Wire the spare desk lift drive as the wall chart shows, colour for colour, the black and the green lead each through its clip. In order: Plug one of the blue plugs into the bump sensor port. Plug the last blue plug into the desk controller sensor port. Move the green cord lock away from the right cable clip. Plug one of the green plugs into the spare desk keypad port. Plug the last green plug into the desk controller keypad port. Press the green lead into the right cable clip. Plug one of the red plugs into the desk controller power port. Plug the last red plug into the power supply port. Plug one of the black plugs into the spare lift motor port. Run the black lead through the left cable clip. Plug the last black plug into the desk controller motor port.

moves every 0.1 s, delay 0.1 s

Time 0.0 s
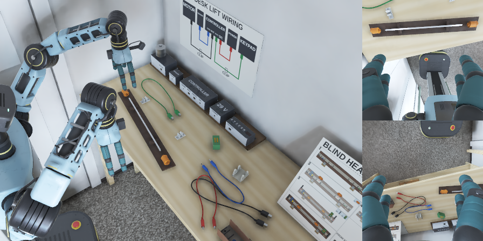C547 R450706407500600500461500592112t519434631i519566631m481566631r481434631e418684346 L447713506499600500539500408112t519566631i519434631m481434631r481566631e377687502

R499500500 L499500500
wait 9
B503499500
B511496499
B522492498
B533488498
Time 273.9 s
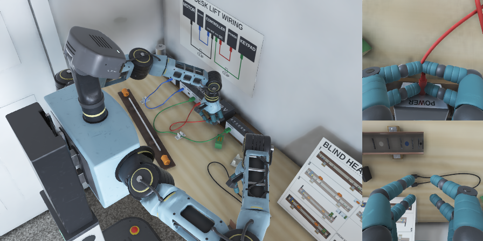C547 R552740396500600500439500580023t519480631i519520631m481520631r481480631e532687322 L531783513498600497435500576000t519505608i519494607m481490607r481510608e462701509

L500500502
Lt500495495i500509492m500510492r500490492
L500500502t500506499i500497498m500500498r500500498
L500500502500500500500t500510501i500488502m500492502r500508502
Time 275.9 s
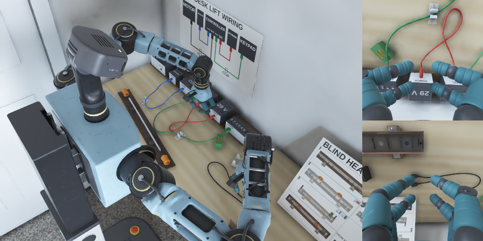C547 R552740396500600500440500580023t519480631i519520631m481520631r481480631e532687322 L520757505501600501435500576023t519520609i519481609m481480610r481520609e448682521

hold
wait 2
Lt500501503i500498503m500499502r500501503
Lt500511513i500489513m500489513r500511513
Lt500526521i500471521m500472521r500528521
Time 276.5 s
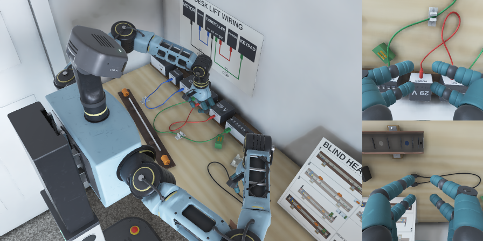C547 R552740396500600500440500580023t519480631i519520631m481520631r481480631e532687322 L520756504500600500435500576023t519520609i519481610m481480610r481520610e447681522

Lt500537519i500460519m500460519r500540519
Lt500535509i500465510m500465510r500535510
Li500480503m500480503r500520503
Li500489499m500489499r500511499
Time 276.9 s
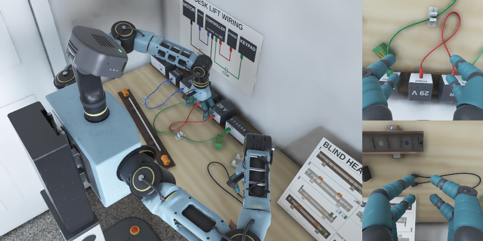C547 R552740396500600500440500580023t519480631i519520631m481520631r481480631e532687322 L520756504500600500435500576085t519551631i519450631m481450631r481550631e447681522

hold
Lt500501500i500497500
R500501501500504500500t500503499i500496499m500496499r500503499 L494498501t500488500i500512500m500512500r500488500
R503505502500511499500t500507498i500490497m500489496r500510497 L486495502r500488500
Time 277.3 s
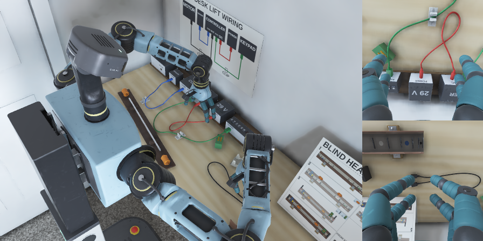C547 R552740396500600500440500580023t519480631i519520631m481520631r481480631e532687322 L520756504500600500435500576112t519566631i519434631m481435631r481565631e447681522

R506511503501521498500t500503499i500495499m500495498r500504499 L475491504t500489500m500512500r500489500
R510516504501531497500t500506498i500490497m500490497r500510497 L463487505500501500500t500489499i500510499m500510499r500490499
R513520506501538497500t500497501i500504502m500505502r500496502 L454485506t500488500i500511500m500511500r500489500
R515522506501542496500 L449484507499502500500t500488500i500512500m500511500r500489500
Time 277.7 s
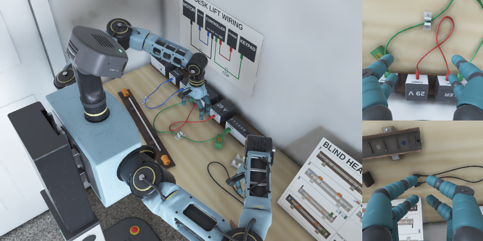C547 R554743397501600501454500589011t519485630i519513629m481513629r481486629e533687323 L514754505501600501435500576088t519552631i519448631m481448631r481552631e442680524

R517523507501544496500i500507502r500494502 L448483507499502501500t500488500i500512500m500512500r500488500
R518523507501544496500 L448483507t500488500i500512500m500511500r500488500
R519523507500544496500 L447483507500502501500t500488500i500512500m500511500r500488500
R520524507499544496500e515495521 L447483507t500488500i500512500m500512500r500488500
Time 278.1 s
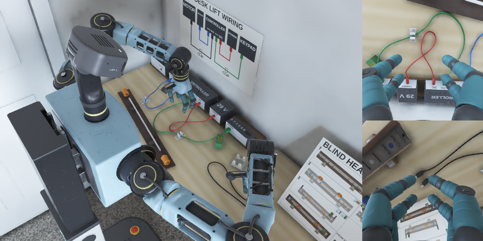C547 R559750399505600500499500600019t519482631i519517631m481517631r481482631e536687326 L499749507501600500437501578059t519536631i519462631m481461631r481539631e427677529

R524527507499544496500e516493523 L447483507500502501500t500490500i500512500m500512500r500488500
R529532507499542496500 L447483507t500495500i500505500m500507500r500493500
R533535505499535496500 L451485506t500497500i500506500m500506500r500494500
R533535503 L458487505500501502500t500497499i500505499m500505499r500495499
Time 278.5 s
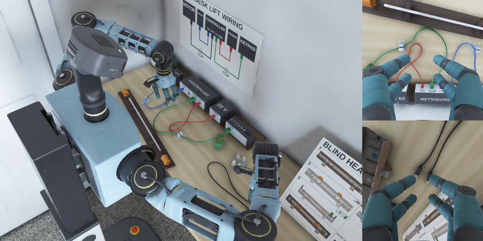C547 R567758401507600496544501590020t519482631i519518631m481518631r481482631e541685333 L483743509502600500438501579034t519524631i519474631m481474631r481526631e409677531

R526528501500511498500 L469490504t500490497i500515496m500514496r500486496
R516518500 L481494502t500497500i500505499m500505499r500495499
Lt500502501i500499501m500499501r500501501
hold
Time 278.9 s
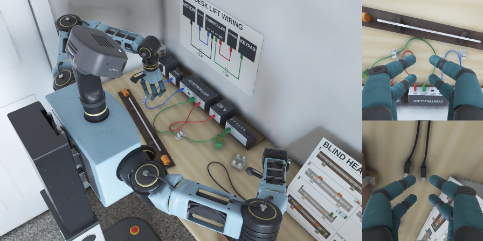C547 R576768402508599493561501579020t519482631i519518631m481518631r481482631e544686339 L472740511501600500439500579017t519517629i519484629m481483629r481517629e398680530

Lm500496501r500504501
hold
hold
R504506496501500501500
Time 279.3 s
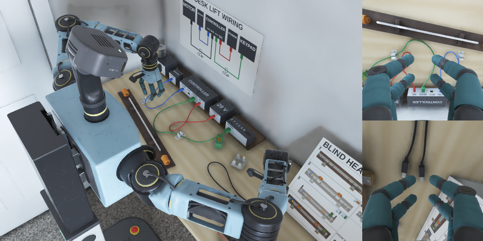C547 R576769402508599493561500579020t519482631i519518631m481518631r481482631e544686340 L471740511500600500439500579027t519522631i519479631m481479631r481521631e397680530

R508513492502501503500
R515523486504501505500
R518530483505501506500
R517532484505500505500
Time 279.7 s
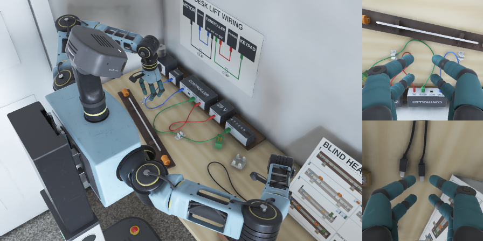C547 R579773400505600496561501579020t519482631i519518631m481518631r481482631e544687339 L471740511500600500439500579027t519522631i519479631m481478631r481522631e397680530

R512530488504500504500
R506525493
R502520497
R500513499
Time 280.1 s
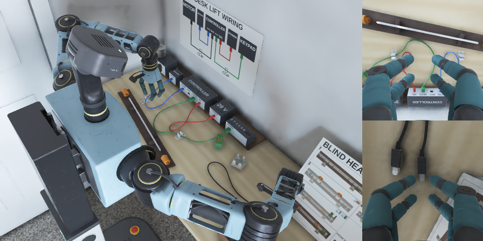C547 R583783396500600500561501579020t519482631i519518631m481518631r481482631e545691341 L471740511500600500439500579027t519522631i519479631m481478631r481522631e397680530

hold
hold
hold
hold
